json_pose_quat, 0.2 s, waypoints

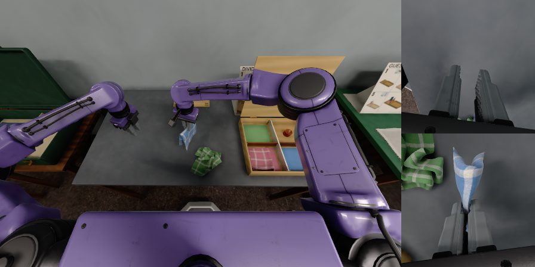R 491 60 187, 0 0 -100, 32 95 0, 8. L 462 298 202, 0 0 -100, 95 -31 0, 22. Base. Head 0 57. Camera 122 -1 709, 54 0 -84, 0 -100 0
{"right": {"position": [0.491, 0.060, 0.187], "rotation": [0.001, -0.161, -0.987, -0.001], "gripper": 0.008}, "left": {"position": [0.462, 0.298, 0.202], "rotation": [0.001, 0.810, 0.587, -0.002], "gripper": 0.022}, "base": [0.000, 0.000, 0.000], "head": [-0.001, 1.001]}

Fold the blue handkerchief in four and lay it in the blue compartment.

{"right": {"position": [0.491, 0.062, 0.187], "rotation": [0.000, -0.164, -0.986, -0.003], "gripper": 0.004}, "left": {"position": [0.461, 0.300, 0.201], "rotation": [0.005, 0.809, 0.587, 0.002]}, "base": [0.009, 0.000, -0.044], "head": [-0.002, 0.985]}
